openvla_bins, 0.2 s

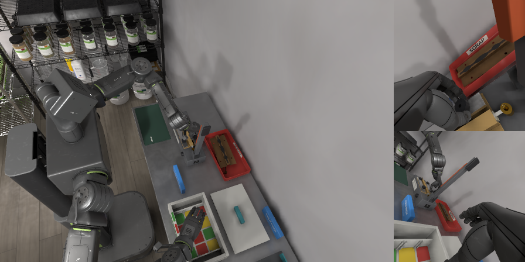R -22 343 912, 11 20 97, 37 -92 15, 81, tips 13 -11 103, 18 89 104, 3 89 105, -11 90 102, -24 88 86. L -9 34 1276, -7 59 80, -90 31 -30, 16, tips 13 -25 104, 19 -54 105, 5 -55 105, -8 -33 51, -17 -33 46. Base. Camera 1978, 7 -59 -80

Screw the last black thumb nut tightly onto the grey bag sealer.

128 128 128 128 128 128 255 128 128 128 128 128 128 128 128 128 128 128 128 128 128 128 128 128 128 127 140 144 5 128 128 128 128 128 128 128 128 128 128 128 126 128 128 127 128 128 128
